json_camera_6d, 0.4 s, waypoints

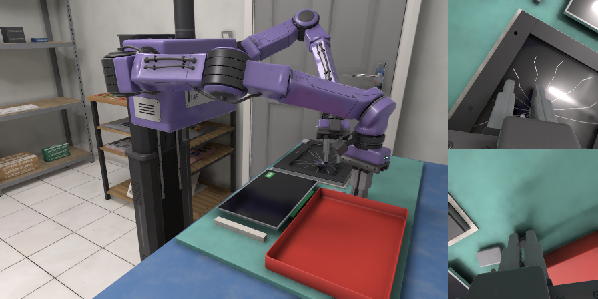R 332 105 771, 1 94 34, 60 27 -75, 9. L 327 32 952, -13 95 -28, -97 -7 22, 24. Base. Camera 400, -1 -94 -35
{"right": {"position": [0.332, 0.105, 0.771], "rotation": [0.802, -0.210, 0.560, 0.598, 0.273, -0.754], "gripper": 0.009}, "left": {"position": [0.327, 0.032, 0.952], "rotation": [-0.188, -0.297, -0.936, -0.973, -0.071, 0.218], "gripper": 0.024}, "base": [0.000, 0.000, 0.000]}

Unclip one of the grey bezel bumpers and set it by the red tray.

{"right": {"position": [0.333, 0.106, 0.772], "rotation": [0.802, -0.211, 0.559, 0.597, 0.270, -0.755], "gripper": 0.024}, "left": {"position": [0.326, 0.035, 0.954], "rotation": [-0.188, -0.293, -0.938, -0.973, -0.074, 0.218], "gripper": 0.046}, "base": [0.000, 0.000, 0.000]}
